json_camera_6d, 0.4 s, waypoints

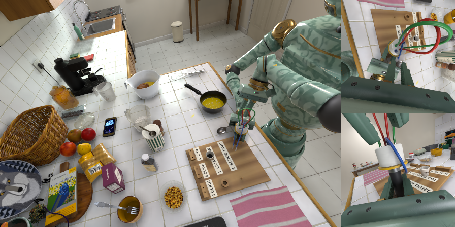R 318 112 718, -37 74 -56, -91 -19 35, 23. L 320 -2 685, -21 85 48, -97 -25 2, 15. Base. Camera 736, -16 -64 -75
{"right": {"position": [0.318, 0.112, 0.718], "rotation": [-0.156, -0.641, -0.752, -0.915, -0.193, 0.355], "gripper": 0.023}, "left": {"position": [0.320, -0.002, 0.685], "rotation": [-0.132, 0.458, -0.879, -0.968, -0.250, 0.016], "gripper": 0.015}, "base": [0.000, 0.000, 0.000]}

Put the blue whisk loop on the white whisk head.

{"right": {"position": [0.318, 0.112, 0.718], "rotation": [-0.157, -0.640, -0.752, -0.915, -0.192, 0.355], "gripper": 0.000}, "left": {"position": [0.316, 0.012, 0.694], "rotation": [-0.115, 0.460, -0.880, -0.969, -0.246, -0.002], "gripper": 0.012}, "base": [0.000, 0.000, 0.000]}
